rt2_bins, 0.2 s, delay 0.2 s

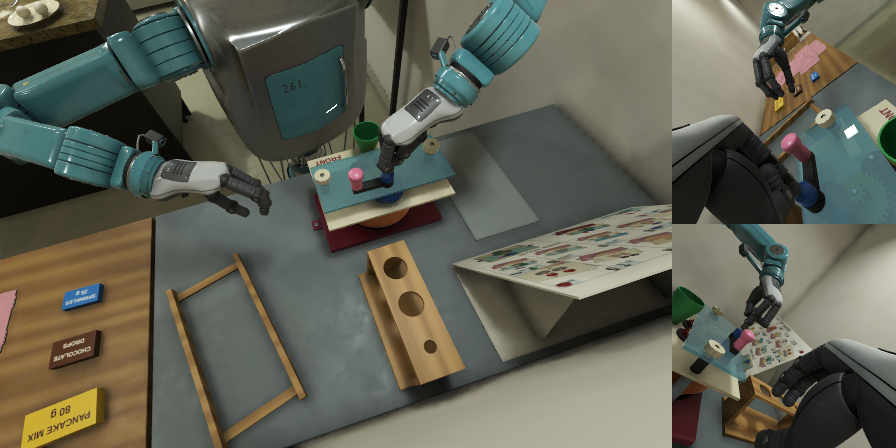R 425 -251 201, 33 38 -87, 56 66 50, 36, tips 15 21 125, 24 72 126, 6 72 125. L 487 -17 201, 0 -18 -98, 0 98 -18, 0, tips 21 -44 80, 18 -47 124, 6 -44 75. Base. Camera 741 -244 603, -46 20 -87, 52 85 -8

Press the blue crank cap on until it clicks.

0 128 128 128 128 128 128 161 128 128 128 128 128 128 128 128 128 129 131 122 128 128 128 255 128 128 128 128 128 128 128 128 128 128 128 128
